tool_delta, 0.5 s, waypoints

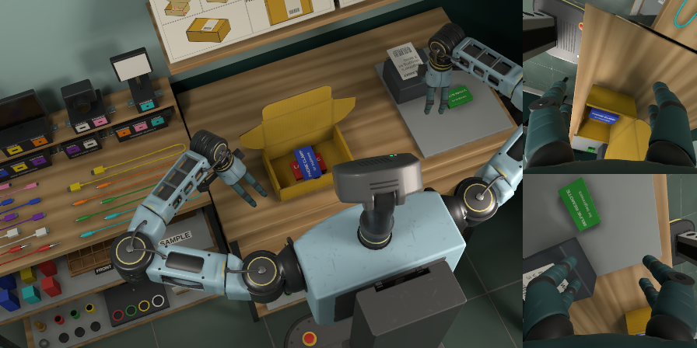R 342 1564 1055, -1 100 -1, -1 -1 -100, 88, tips 18 -52 131, 19 52 131, -19 52 131, -19 -52 131. L -169 1562 807, 25 97 8, -62 9 78, 112, tips 19 66 132, 19 -66 131, -19 -66 131, -19 66 131. Base. Camera 2504, -7 88 47, 100 8 0

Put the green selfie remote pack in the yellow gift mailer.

R588447524501501457501t500499500i500501500m500501500r500499500 L500500500t500500500i500500500m500500500r500500500 B500500500
